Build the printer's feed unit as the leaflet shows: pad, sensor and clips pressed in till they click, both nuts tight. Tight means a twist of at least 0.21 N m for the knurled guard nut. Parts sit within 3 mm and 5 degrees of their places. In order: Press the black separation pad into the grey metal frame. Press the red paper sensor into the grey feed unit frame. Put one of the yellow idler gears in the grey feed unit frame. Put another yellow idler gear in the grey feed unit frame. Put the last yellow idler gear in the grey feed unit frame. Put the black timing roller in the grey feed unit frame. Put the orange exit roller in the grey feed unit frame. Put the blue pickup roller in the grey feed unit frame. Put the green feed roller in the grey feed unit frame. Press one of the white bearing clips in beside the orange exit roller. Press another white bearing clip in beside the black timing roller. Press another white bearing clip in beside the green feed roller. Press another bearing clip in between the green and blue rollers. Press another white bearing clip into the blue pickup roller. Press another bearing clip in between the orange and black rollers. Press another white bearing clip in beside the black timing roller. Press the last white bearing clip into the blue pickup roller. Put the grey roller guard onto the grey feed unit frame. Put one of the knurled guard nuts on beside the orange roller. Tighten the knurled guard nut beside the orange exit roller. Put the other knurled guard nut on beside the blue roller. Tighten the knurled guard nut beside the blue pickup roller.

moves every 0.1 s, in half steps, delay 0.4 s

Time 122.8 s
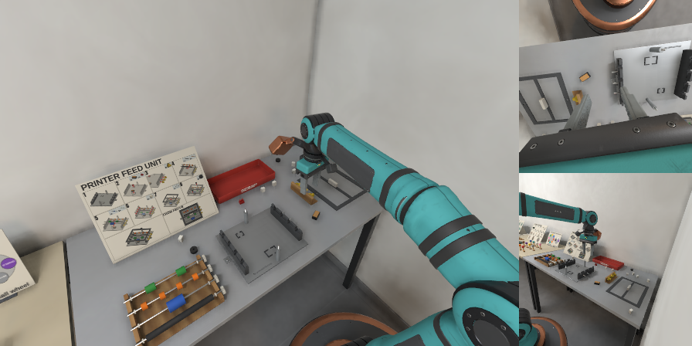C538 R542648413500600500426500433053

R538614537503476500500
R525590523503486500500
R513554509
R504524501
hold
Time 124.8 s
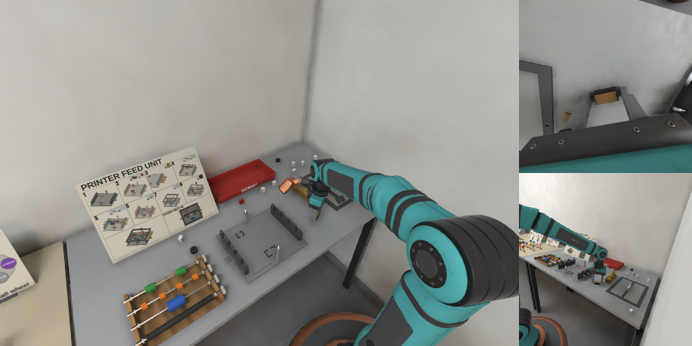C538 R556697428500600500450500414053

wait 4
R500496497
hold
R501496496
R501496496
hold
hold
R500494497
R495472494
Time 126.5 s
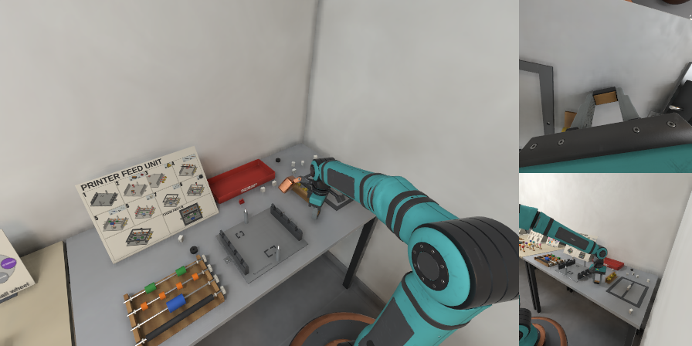C538 R556694427500600500450500414039

R393460399499530502500
R389474397500530503500
R391492395500530503500
R392512396499530502500
R401540408498528503500
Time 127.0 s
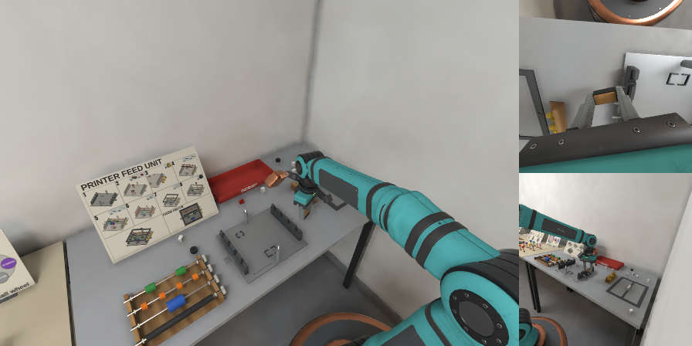C538 R541680413501600500438501422039

R416564421498522503500
R447574447499514502500
R474566471
R491542491
R500518497
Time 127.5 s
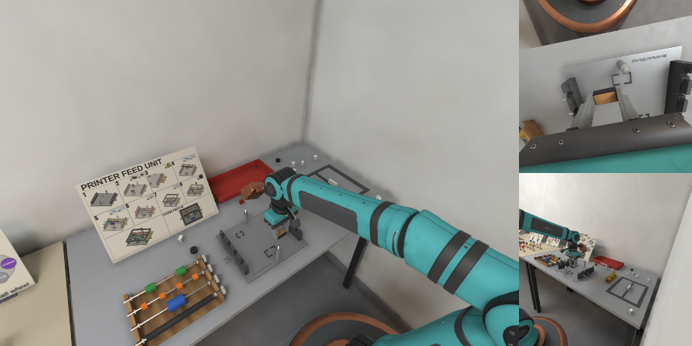C538 R514681388501600500420501440039

hold
hold
hold
hold
hold
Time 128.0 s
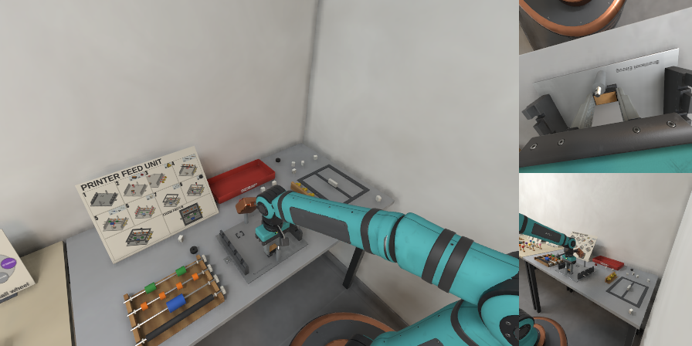C538 R508692383500600500417500444039

hold
R502500501
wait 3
R500502500
R499508502
R498510503
R498508503
R500504500
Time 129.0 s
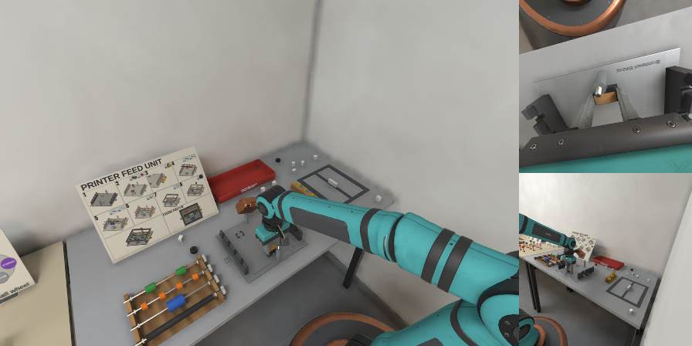C538 R508692383500600500417500444039

R501504498
hold
hold
hold
R503500500
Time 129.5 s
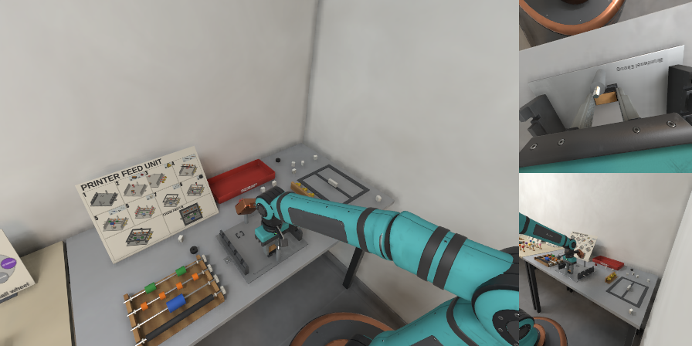C538 R508694384501600500417500444039

hold
R502500497
hold
R501500496
R500500497
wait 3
R504498498
hold
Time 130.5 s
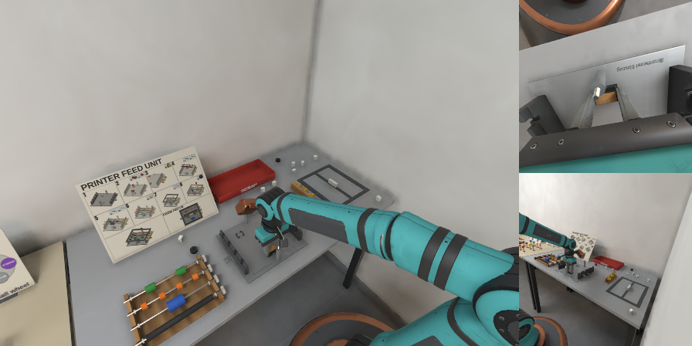C538 R508694384500600500417500444039

hold
R501504498
R501510498
R501514498
R501518498
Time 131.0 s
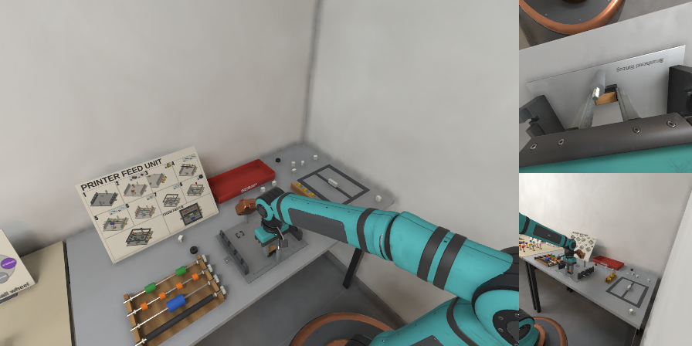C538 R508695384500600500418500443039

hold
R501514498
R501502498500500500500
R501492498
R501488498
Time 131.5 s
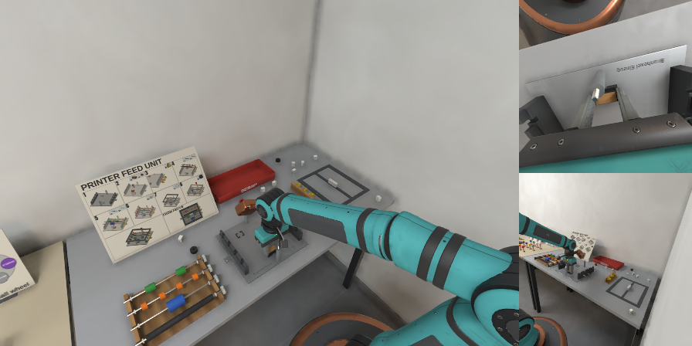C538 R508695384500600500417500444039

hold
hold
R501492498
R501498498500500500510
hold
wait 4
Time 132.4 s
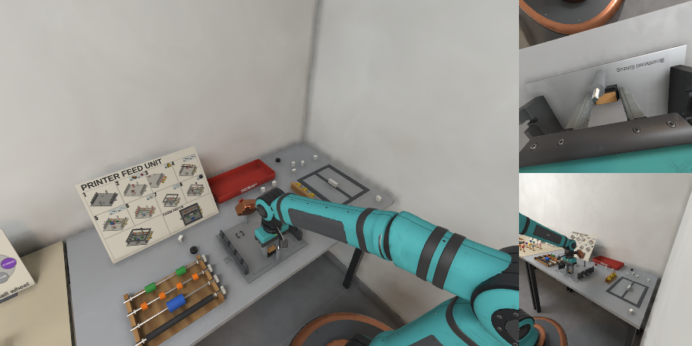C538 R508695384500600500417500444049

R501482498
R500464503
R496450529500504500500
R490450562500510500486
R485456600500518500500
R481462624500524500500
R480468638500528500500
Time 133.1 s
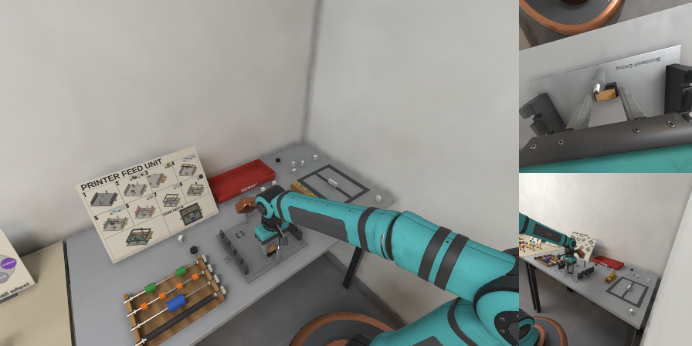C538 R508691385500600500417500444049

R478472644500528500500
R477476646503528500500
R477482643503528500500
R479490633503526500500
R481498619500524500500
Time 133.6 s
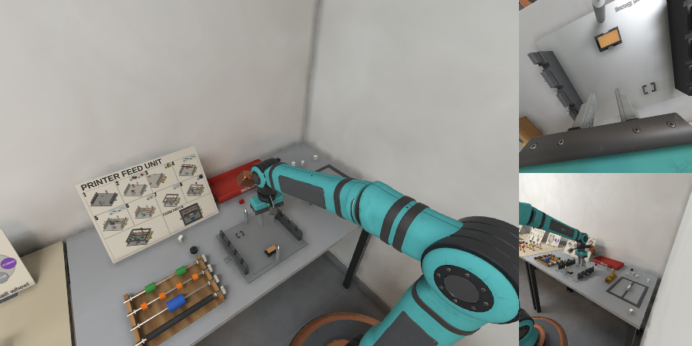C538 R503682410500600499409499458035

R486512586500516500500
R491524550
R497520518503502500500
hold
hold
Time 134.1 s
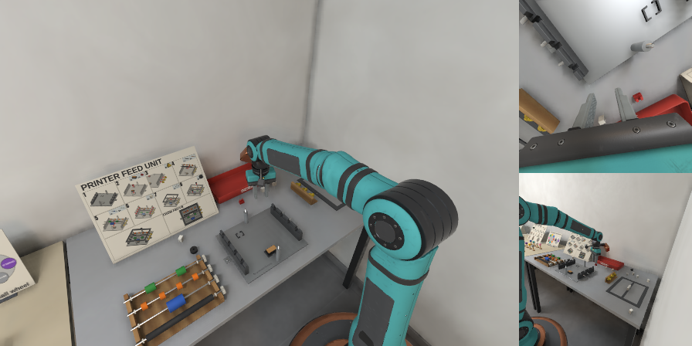C538 R498680441500600499402499479035

hold
hold
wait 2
R500496497
hold
hold
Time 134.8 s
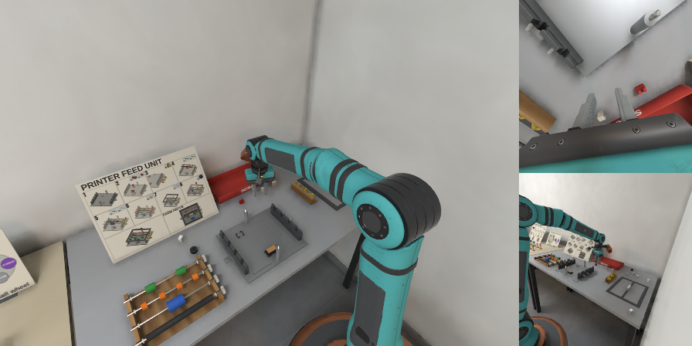C538 R498683446500600500402500480035

hold
R472496502500488500500
R444498507500474500500
R409506514500456500500
R398516516500450500500
R417528512500460500500
R451536507502476501500
R482526502
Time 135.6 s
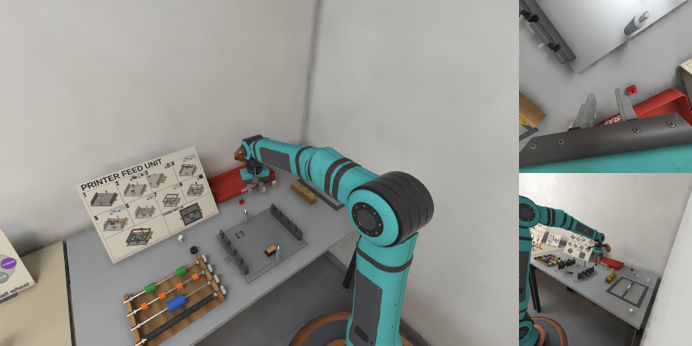C538 R491683447500600500405500470035

hold
R500500497
hold
hold
R500512500500502500500
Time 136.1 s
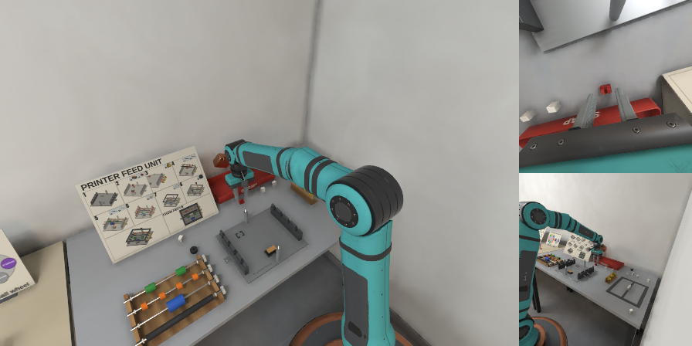C538 R477690449500600500414500449035

R500524500500504500500
R500532500
R500530497
R501520496
hold
R501500498
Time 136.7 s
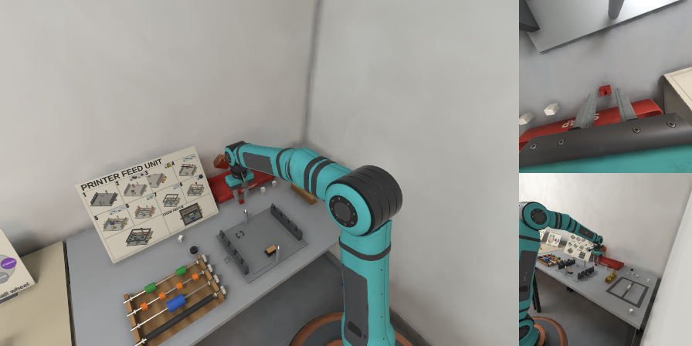C538 R477692449500600500414500450035

hold
R500498500500500500465
hold
hold
hold
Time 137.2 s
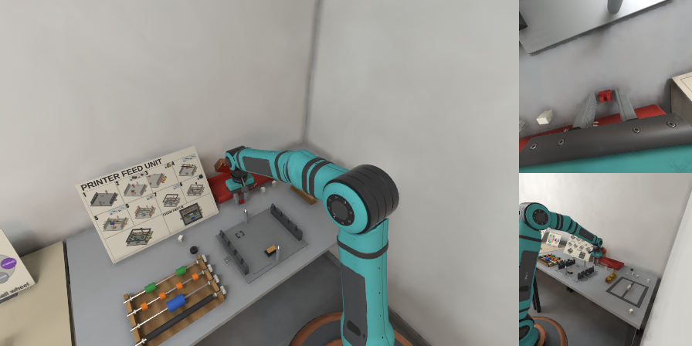C538 R477697449500600500413500450035

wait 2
R503474492
R507450487
R511414474
R516394460
R520384438500498500500
R520390421
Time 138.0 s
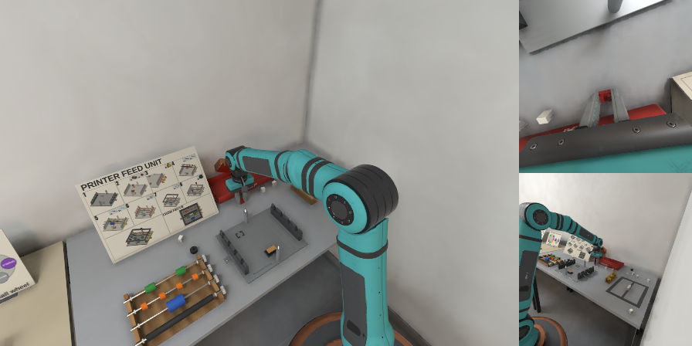C538 R477696449500600500413500450021

R518410400498496499500
R516434384498496499500
R512472373498494499500
R507506370500492500500
R498546378499492502500
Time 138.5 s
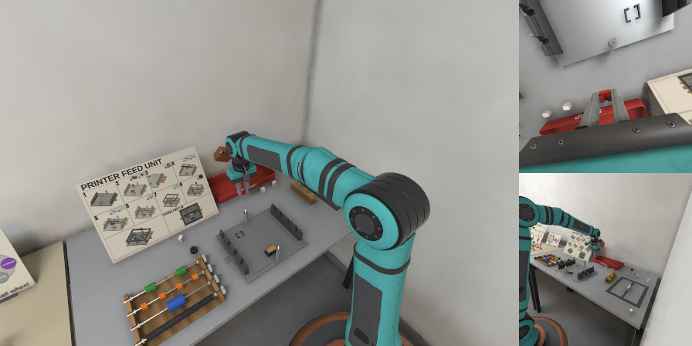C538 R480676441500600500414500450021

R491576395499494502500
R484600430497496500500
R480608463
R483594490
R488568503
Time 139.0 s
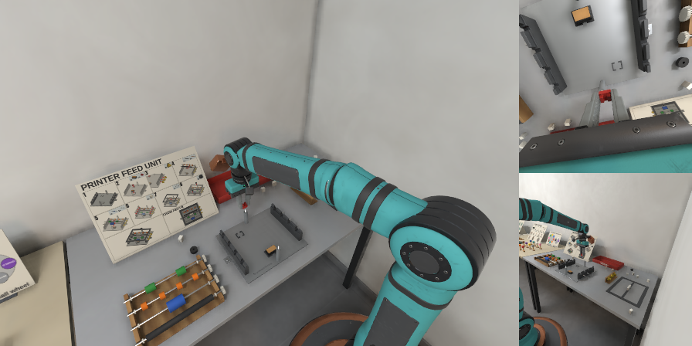C538 R483667414500600501416501446021

R495534504
R499512502502498501500
hold
hold
hold
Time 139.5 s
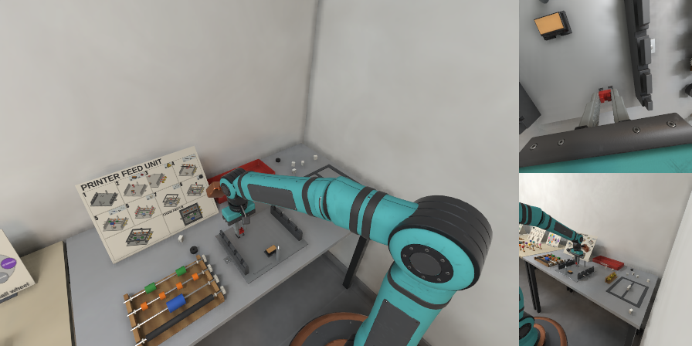C538 R479691402500600499417500444021

hold
hold
hold
R502498501
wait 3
R500502500
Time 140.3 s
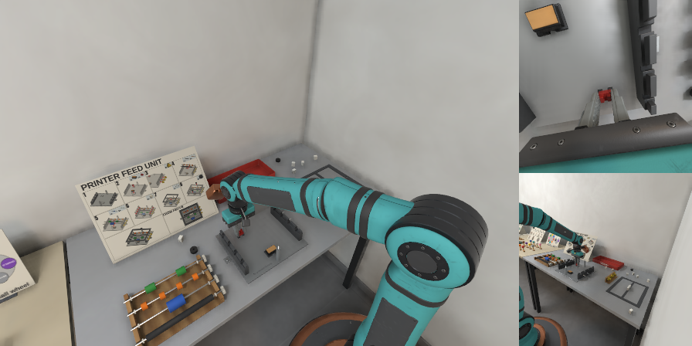C538 R478693403500600500418500443021

R498508503
R497510505
R498508503
R500504500
R501502498
hold
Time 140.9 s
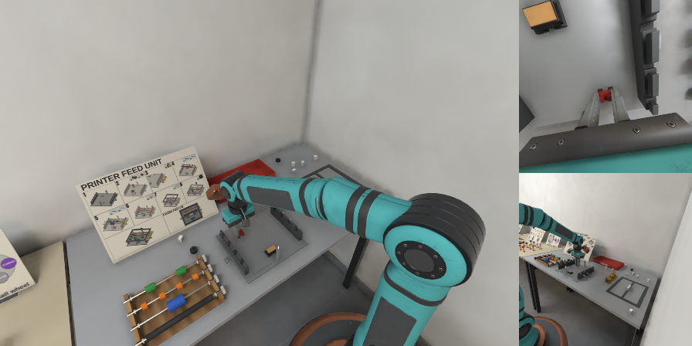C538 R478693403500600500418500443021

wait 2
R500500497
R500500500
R502500501
R504498501
R504498498
hold
R502498497
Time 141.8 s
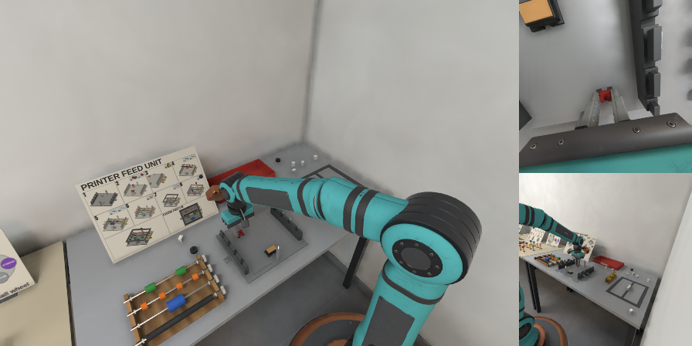C538 R478695404500600500418500443021

hold
R501498498
hold
hold
R501504498
R501510498
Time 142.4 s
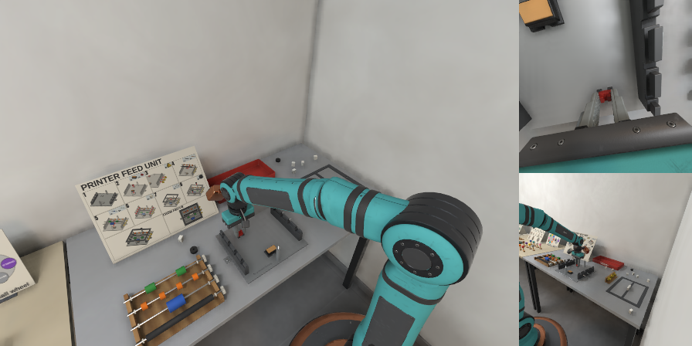C538 R478695404500600500418500443021

R501514498
R503518500
hold
R503516500
R503504500
R503494500
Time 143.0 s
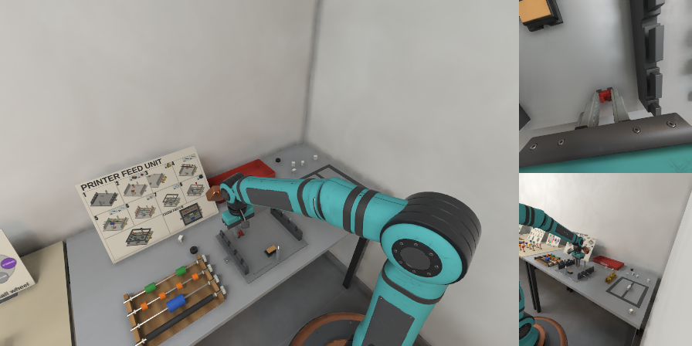C538 R478695404500600500418500443021

R503490500
hold
hold
R501494498
R501498498500500500510
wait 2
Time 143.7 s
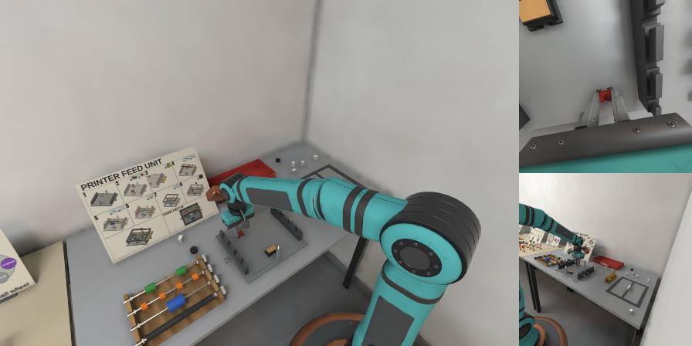C538 R478695404500600500418500443021

hold
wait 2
R501478498
R504458501500502500500
R523446512500510500500
R547448526500520500500
